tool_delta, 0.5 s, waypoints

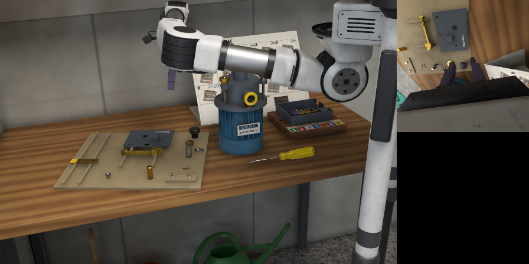R -109 470 1420, -15 99 0, -5 -1 100, 34. Base. Camera 663, -2 41 91, 100 5 0

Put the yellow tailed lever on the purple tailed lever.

R640410569499500508500
